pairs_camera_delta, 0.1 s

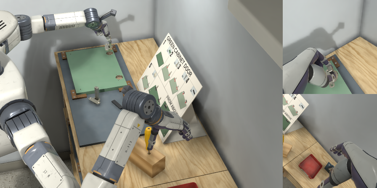R 77 140 1418, 0 79 61, 86 -32 40, 96, tips 15 -12 123, 21 106 124, 4 106 125, -13 107 122, -28 104 102. L -159 -275 2309, 35 72 60, 11 60 -79, 5, tips 15 -32 124, 16 -60 125, 6 -45 63, -10 -42 56, -22 -42 51. Base. Camera 1328, 0 -79 -61

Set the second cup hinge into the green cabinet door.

R: position x=+0 y=+0 z=+0 rotation rx=+0.1 ry=+0.0 rz=+0.0 | L: position x=+2 y=-2 z=+25 rotation rx=+0.5 ry=-7.0 rz=-4.9 grip=-5 thumb thumb_x=+1 thumb_y=-10 thumb_z=-3 index index_x=+2 index_y=+8 index_z=-3 middle middle_x=+0 middle_y=+0 middle_z=+0 ring ring_x=+0 ring_y=+0 ring_z=+0 little little_x=+0 little_y=+0 little_z=+0 | base forward=+0 left=+0 turn_left=+0.0
